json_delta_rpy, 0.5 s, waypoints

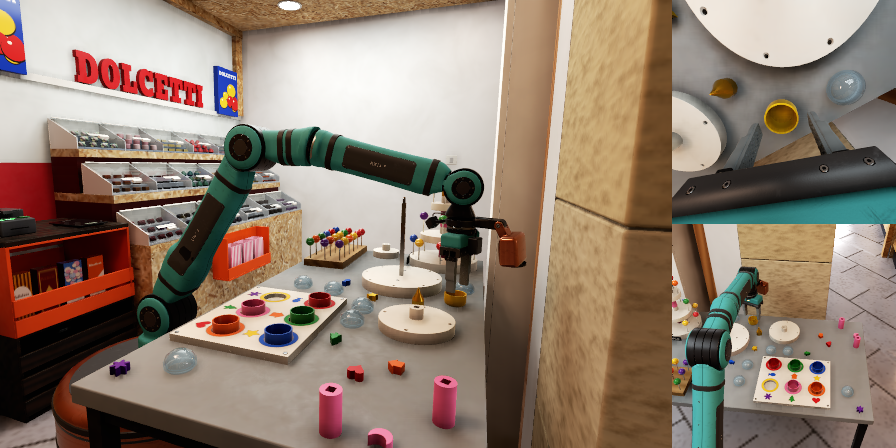R 869 304 831, 0 0 -100, 0 100 0, 64. Camera 1222 -545 1101, -64 75 -15, 76 65 1

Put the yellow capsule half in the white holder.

{"arm": {"position": {"x": -1.4, "y": -3.0, "z": -23.3}}}
